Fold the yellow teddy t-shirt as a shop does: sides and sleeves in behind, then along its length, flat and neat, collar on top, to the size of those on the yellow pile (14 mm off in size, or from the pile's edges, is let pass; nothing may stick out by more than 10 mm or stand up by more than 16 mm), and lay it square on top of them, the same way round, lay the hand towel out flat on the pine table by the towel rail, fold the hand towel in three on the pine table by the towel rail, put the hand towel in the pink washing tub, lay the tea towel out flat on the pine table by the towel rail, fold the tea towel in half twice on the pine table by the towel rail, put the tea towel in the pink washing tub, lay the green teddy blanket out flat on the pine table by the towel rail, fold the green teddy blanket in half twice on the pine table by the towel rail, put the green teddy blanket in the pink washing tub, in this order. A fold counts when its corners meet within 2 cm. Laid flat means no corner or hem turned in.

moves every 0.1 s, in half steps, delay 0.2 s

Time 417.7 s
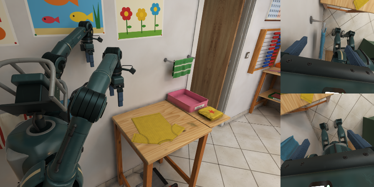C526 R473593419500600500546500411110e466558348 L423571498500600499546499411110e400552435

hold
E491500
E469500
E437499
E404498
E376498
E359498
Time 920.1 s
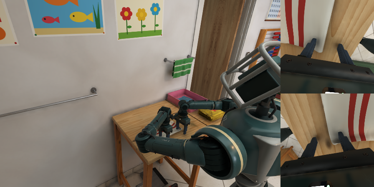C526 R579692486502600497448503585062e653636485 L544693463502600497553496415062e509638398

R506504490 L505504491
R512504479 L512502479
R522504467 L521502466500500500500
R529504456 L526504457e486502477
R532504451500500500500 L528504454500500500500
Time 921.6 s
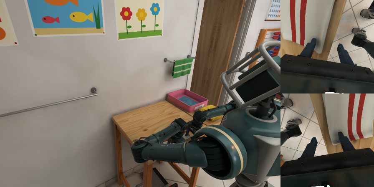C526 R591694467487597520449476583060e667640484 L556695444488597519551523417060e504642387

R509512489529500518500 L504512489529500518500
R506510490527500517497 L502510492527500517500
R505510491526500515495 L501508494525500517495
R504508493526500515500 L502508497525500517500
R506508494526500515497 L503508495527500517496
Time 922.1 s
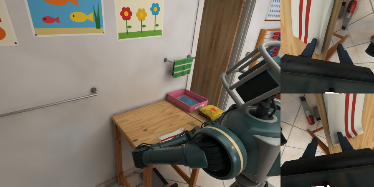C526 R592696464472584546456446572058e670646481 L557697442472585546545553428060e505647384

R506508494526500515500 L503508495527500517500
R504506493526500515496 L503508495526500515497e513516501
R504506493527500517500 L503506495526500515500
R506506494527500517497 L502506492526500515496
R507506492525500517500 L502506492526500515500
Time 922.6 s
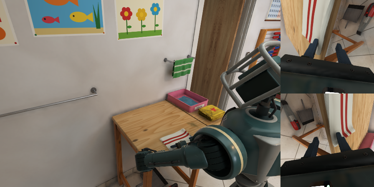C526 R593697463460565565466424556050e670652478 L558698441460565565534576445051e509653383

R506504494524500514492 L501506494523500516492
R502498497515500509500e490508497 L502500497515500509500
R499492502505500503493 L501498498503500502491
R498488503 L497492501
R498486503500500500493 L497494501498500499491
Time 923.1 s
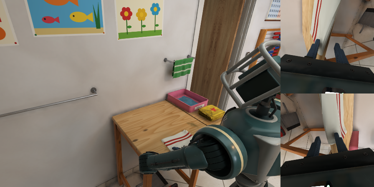C526 R594698461453544577477410537040e668657474 L558698440453543577523590463042e513657383

R498486503 L498490503
R498486503500500500493 L499488502497500501493
R498486503 L498486503
R499488502 L498486503e498490508
R499492502
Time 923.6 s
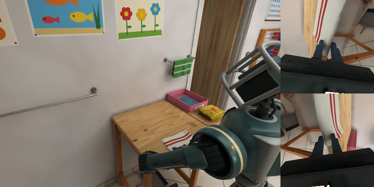C526 R594694462453544576477410537019e668655475 L558695440453544577523590463020e512656383

hold
R500500500
hold
R500500500500500500490 L499500502501500498490
R499498502 L499498502
R499496502500500500490 L499494502500500500485
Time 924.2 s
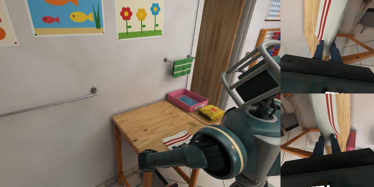C526 R594693462453544576477410537019e668654476 L557693441453544577523590462020e511655384

R499496502500500500495 L498494503
R498494503 L498494503
hold
hold
hold
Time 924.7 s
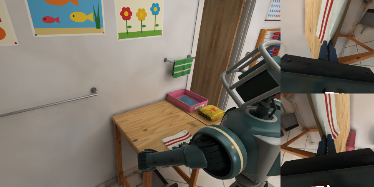C526 R593692463453544576477410537004e668654476 L557692442453544577523590463004e511654384

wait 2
R492476514497500498500 L492476514497500498500
R481450528493500496500 L483450527493500496500
R472436542490500494500e496452530 L476434539490498494500
R471432548488500493500 L472432546488500493500
R470430550488500493500 L473430549488500493500e476446516
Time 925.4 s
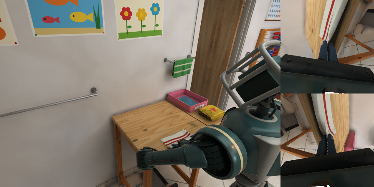C526 R591686466453546575476411539004e669651478 L555686444454546576524589460004e509651385

R468432549489500491500 L471432548490500494500e479444515
R468438546491500495500 L472438546491500495500
R469446544493500496500 L470446542494500494500
R471450544495500497500 L471448541496500495500
R471450541495500497500 L471450541495500497500
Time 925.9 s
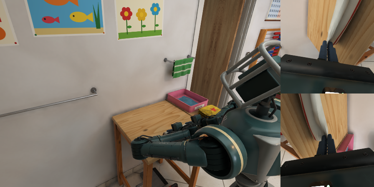C526 R583668479456556570470417548004e667637485 L548669457457557570529582452004e503638389

R470450542495500497500 L471450541495500497500
R470452542497500498500 L471450541497500498500
R469456544498500499500 L470456542498500499500
R469462544 L471462544
R468466546 L470464545
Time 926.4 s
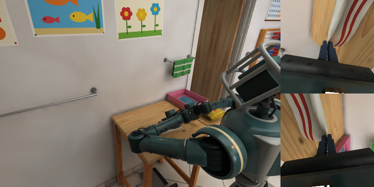C526 R575654490458561567468421552004e664628488 L540655468458561568532579448004e501629390

R468466546500500500500e485474505 L469466544
R469466544 L469466544
R471468541 L471468541
R482480526 L483478525e502482508
Le499488502
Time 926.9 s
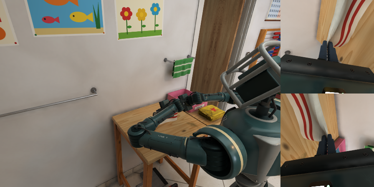C526 R566644502458561567468421552004e660622489 L532645480459561567532579448004e501623393

hold
hold
hold
hold
hold
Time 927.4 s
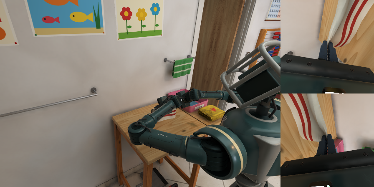C526 R564642506458561567468421552004e658620489 L529643483459561567532579448004e501621393

hold
L500500500498500499500
hold
hold
hold
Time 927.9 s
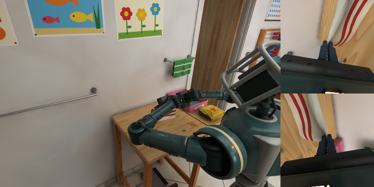C526 R564642506458561567468421552004e659620489 L529643483459562567532579448004e501621393

hold
hold
hold
hold
hold
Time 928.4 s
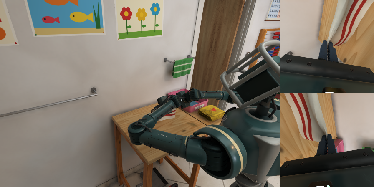C526 R564642506458561567468421552004e659620489 L529643483459562567533579447004e501621394

hold
hold
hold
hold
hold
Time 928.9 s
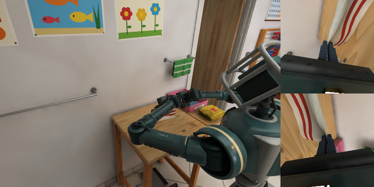C526 R564642506458561567468421552004e659620489 L529643483459562567532579447004e501621394

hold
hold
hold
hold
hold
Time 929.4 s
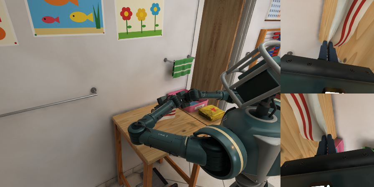C526 R564642506458561567468421552004e659620489 L529643483459562567532579447004e501621394

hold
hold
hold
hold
B500499500
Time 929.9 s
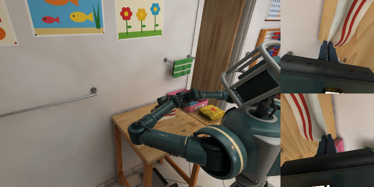C526 R564642506458561567468421552004e659620489 L529643483459562567532579447004e501621394

B501497500
B501494500
B501490500
B502487501
B503485501
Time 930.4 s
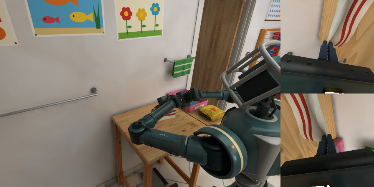C526 R565642507458561567468421552004e659620490 L530643484459562567533579447004e502621394

B503482500
B503479500
B504477501
B504475501
R499500502 B505473501
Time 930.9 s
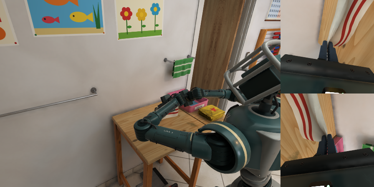C526 R572642512458561567468421552004e666620496 L537643489459562567533579448004e508621400

B505470501
B505468501
B505466501
L500500500 B506465501
B506464501
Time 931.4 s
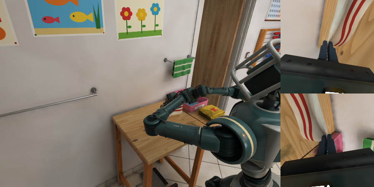C526 R584642523458561567468421552004e680620509 L550643500458562567533579448004e523621412

B506463501
B506462501
B507461501
B507460502
B507460502
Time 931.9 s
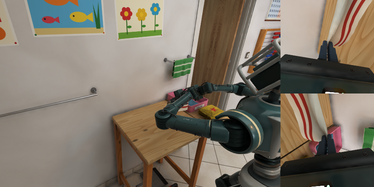C526 R597642535458561567467421552004e692620519 L563643512458562567533579448004e535621422

B506460501
B506460501
B507460501
B507461501
B506463501
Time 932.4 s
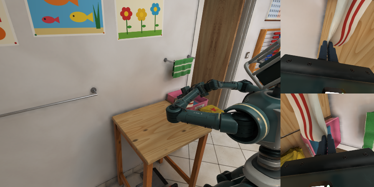C526 R613642549457561566467421552004e708620534 L579643526458562566533579448004e552621436

B506464501
B506465501
B506466501
B505468501
B505470501
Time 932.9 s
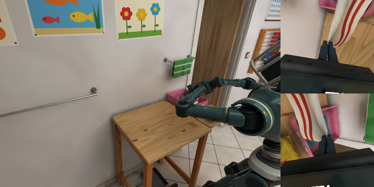C526 R628642562457561566467421552004e723620548 L594643539458562566533579448004e567621449

B505472501
B504474501
B504476501
B503479501
B503481501
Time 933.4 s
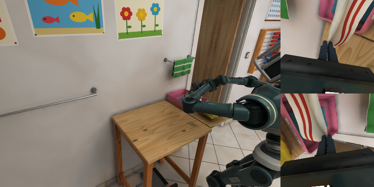C526 R640642573457561566467421552004e734620559 L605643550457562566534579448004e579621459

B503484500
B502487500
B501490500
B501493500
hold
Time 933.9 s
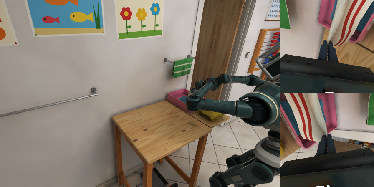C526 R647642579457561566467421551004e741620565 L613643556457562566534579448004e586621465

hold
hold
hold
hold
hold
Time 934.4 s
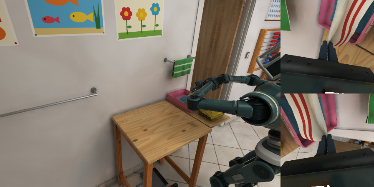C526 R648642580457561566467421551004e743620566 L614643557457562566534579448004e587621467

hold
hold
hold
hold
hold
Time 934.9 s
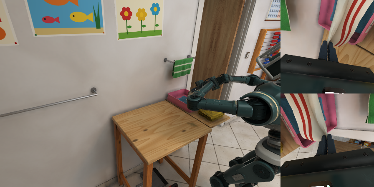C526 R648642580457561566467421551004e743620566 L614643557457562566534579448004e587621467

hold
hold
hold
hold
hold
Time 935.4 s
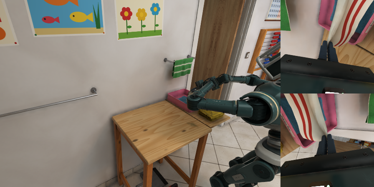C526 R648642580457561566467421551004e743620566 L614643557457562566534579448004e587621467

R497502527505502503500 L497502527505502503500
R495504553510502506500 L495504553510502506500
R496506566510502506500 L495506568512502508500
R493506564512502508500 L493508567514502509500
R480514565515502510500 L480516565515502510500
R466524568517500511500 L466526568517502511500
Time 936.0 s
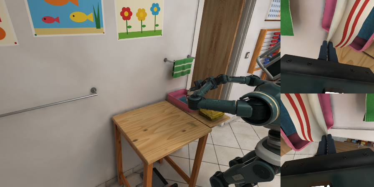C526 R647642591455555571471417547004e745622566 L613644568455555570530583453004e591623472

R459530569519500512500 L459530571519500512500
R457532568519500512500 L458532570521500511500
R459530569519500512500 L459530569521500511500e525520523
R456528569519498512500 L459528569519500512500
R457522568515498510500e454516487 L460520570515502510500
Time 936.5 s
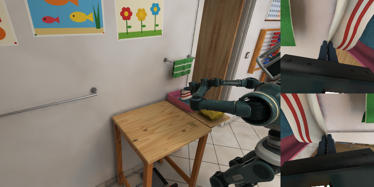C526 R639649608452541578479409535004e741628565 L604650585451540577521591466004e596628477

R457514568512500508500e448504486 L459516569510502506500
R455508566510500506500 L457512568508500505500
R456508565508500505500 L459510564508500505500
R466506550 L471508550
R478504531 L480504532
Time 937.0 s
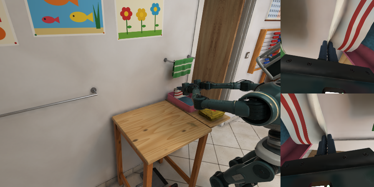C526 R628654627449527582486404522004e727631561 L593656603449527582514596477004e607631486

R483500523 L485502524
R487502520 L487504520
R494510510 L494510510499500497500
R500516500498500499500 L500514500
R503518492497500498500 L503518495497500498500
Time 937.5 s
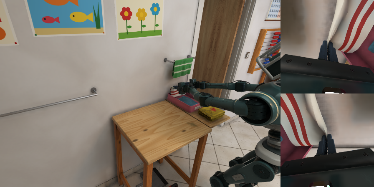C526 R621656636449525582487403521004e715630555 L587657613449524582512597479004e618630494

R505518492495500497500 L505518492495500497500
R512520484488500492500 L509518482490500494500
R517520473482500491500 L515518472483500489500
R520518468481500488500 L520518468480500487500
R521520466480500487500 L520518468480500487500
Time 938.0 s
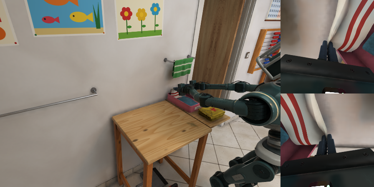C526 R623661634450532580483405527004e718632557 L589662610450532581517595473004e615631492

R520522468476500485500e520482513 L519522470477500488500
R520524468473500483500 L519524470474500486500
R520526468473500483500 L519524470473500483500
R520526468473500483500 L520526468473500483500
R520524468473500483500 L520526468473500483500
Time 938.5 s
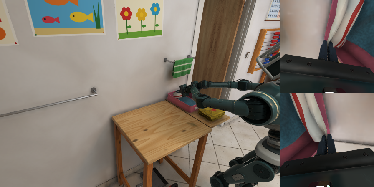C526 R628666626455552573473414544004e723629560 L594667603454552573527586456004e610630489

R520524468473500483500 L520526468473500483500e497490501
R519524470475500484500 L518524471475500484500e501490503
R515524472475500484500 L516522475476500485500e506492506
R516522475476500485500 L516522475476500485500
R515522476476500485500 L516524475476500485500
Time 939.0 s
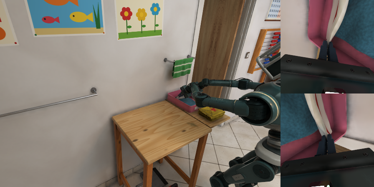C526 R633673617464574557461433563004e724627560 L599674594464574557539567437004e609628489

R515522476476500485500 L516524475476500485500
R513520475475500487500 L515524476476500485500
R514518478480500487500 L514520478480500487500
R513516480483500489500 L512516481480500490500
R512514481483502489500 L509514482482500491500
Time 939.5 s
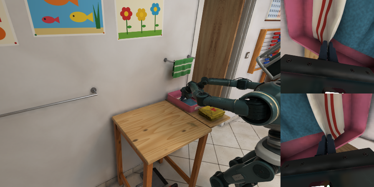C526 R638679610476590537452456576004e719626559 L604681587477590538548544424004e613627492

R511514483485502490500 L511512483485500490500
R506508490492500495500 L505510489
R502504497497500498500 L502504497497500498500
hold
hold
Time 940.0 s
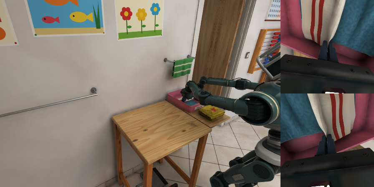C526 R640683606483595527450469581003e716626557 L606684583484595527550531419004e616627494

hold
R501500498498500499507 L501500498498500499510
R501500498498500499518 L502502497498500499517
R501500498498500499500 L502502497498500499500
R502502497497500498518 L499502497497500498516
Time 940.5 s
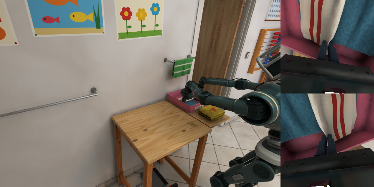C526 R640683606484595525450470581009e716626557 L606684583484595526550530419011e616627494

L501502498
R501498498498500499500 L502498497498500499503
R502480497502500501500 L502480497502500501500
R503460495505500503500 L502460497505500503500
R504450498508500505500 L502450497508500505500
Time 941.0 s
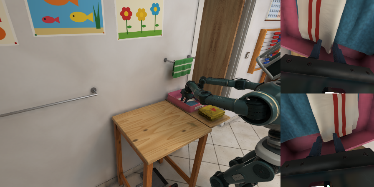C526 R641683605485596524449472582032e715626557 L606684582485596524551528418032e617627494

R502452497510500506500 L503450495508500505500
R503454495516500508500e539480520 L500452493515500510500
R504454493522500514500e550484522 L496454491522500514500e448490462
R505456492525500516500 L496454488525500516500
R504456493525500516500 L499454487525500516500
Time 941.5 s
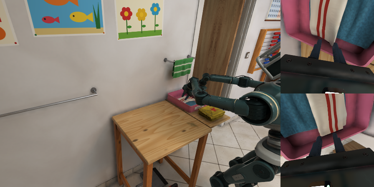C526 R641670604479591535452459578032e723622561 L607671581479591534548541422032e608624489

R504456493525500516500 L499456487525500516500
R504458493524500515500 L498458489524500515500
R502474494515500510500 L500472493516500508500
R499490497
R499500502
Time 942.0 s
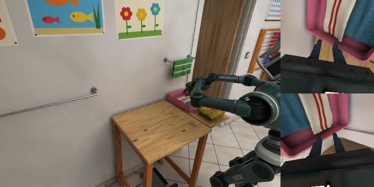C526 R643658602467577554459437566032e735621565 L606659577466577554541564434032e597623479

hold
R500498500502500501500 L499498502502500501500
R495490504512500508500 L493490503512500508500
R492480509522500514500 L488482504522500514500
R490474508527500517500 L485476505527500517500
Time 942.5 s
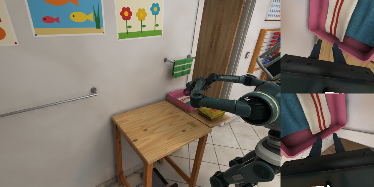C526 R642656602464574557461433563032e737621565 L606658578464574558539568438032e596623478

R490472508529500518500 L484474506527500517500
R490474508528500515500 L484476506527500517500
R490474508527498517500 L485476505527500517500
R490472508529498518500 L486474503527500517500
R491472506529500518500 L486474503527500517500
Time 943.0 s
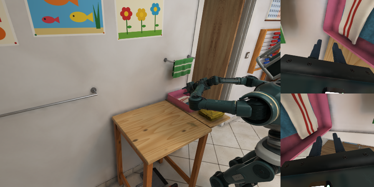C526 R640650604456553572472415545032e739623565 L602652579455553572528585455032e593625474

R491472506527500517500 L486476503529500518500
R491472506527500517500 L483474504529500518500e494510487
R489472510529500518500 L482476505529500518500
R485476512530500519500 L480478509530500517500
R486478515530500519500e489516495 L477484509530498517500
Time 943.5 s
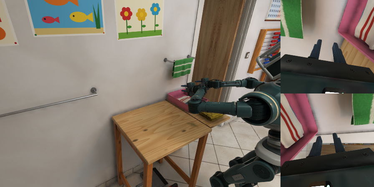C526 R638642606449525582487403522032e741626565 L598645580449525582513597479032e591629469

R485480512530500519500 L477482509530500519497
R485476512530500519500 L479480508530500519500
R486478510530500519500 L480480506529500518500
R488478511530500519500 L481480507529500518500e510514504
R489480510528500515500 L482484505527500517500e510512506
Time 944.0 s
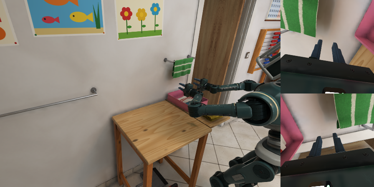C526 R634636610448493585504400494032e738632563 L592640582447493585496600506029e592635468

R494486506518500509500 L489490502519500512500
hold
hold
R500500500
R499498502502500501500 L499498502
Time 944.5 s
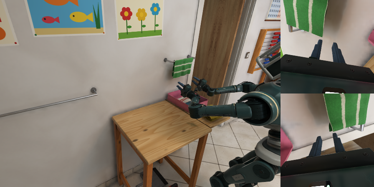C526 R632633611449474582513403478032e734635561 L589637583449474582486597522029e594638469

R494490510507498504500 L495490508507500504500
R487482520512498508500 L489482517514500509500
R483476523515500510500 L488480523515500510500
R483474523517500511500 L486478522515500510500
R485474524517500511500 L487476520515500510500
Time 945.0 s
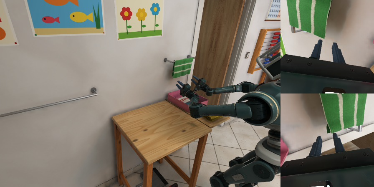C526 R630630614450467580517405472032e732635561 L588634586450467580482594528029e595638470

R486478522515500510500 L488478519515500510500
R492486512 L492486512
R498494503503500502500
hold
hold
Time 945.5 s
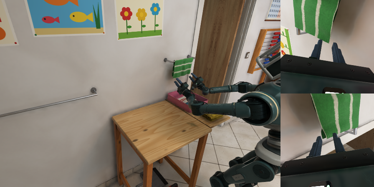C526 R627625619453455576524411461032e724634559 L585629590453455576476589539029e600637477

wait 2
R496498507 L494498510502500501500
R492494516 L488496519
R490492520502500501500 L487494525
R491492518 L487494525
R490494515502500501500 L488494523502500501500
